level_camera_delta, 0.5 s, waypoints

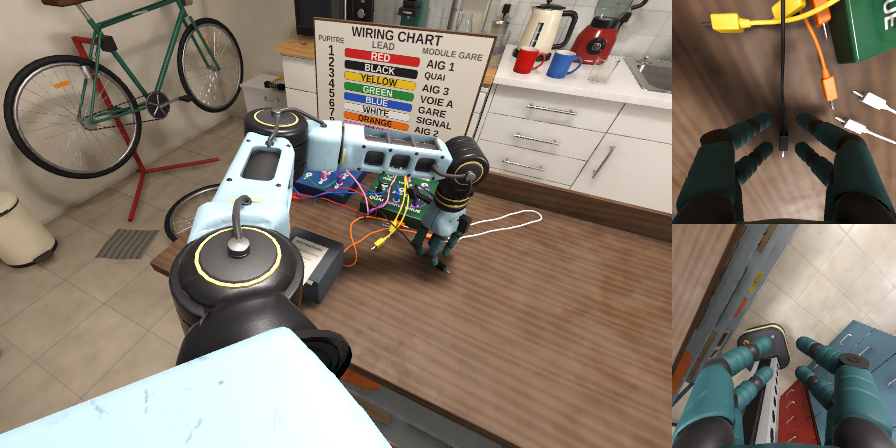R 429 336 -205, 0 100 0, 18 0 -98, 25, tips 19 -20 131, 19 20 131, -19 20 131, -19 -20 131. L 209 497 439, 0 100 0, 76 0 65, 24, tips 19 20 131, 19 -20 131, -19 -20 131, -19 20 131. Base. Head 66 44. Camera 531, 0 69 72, 100 0 0

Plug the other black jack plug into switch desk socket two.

R500500500500500500499t500500500i500501500m500500500r500500500 L499521500500501500487t500494500i500508500m500507500r500493500 B500500500 E499500
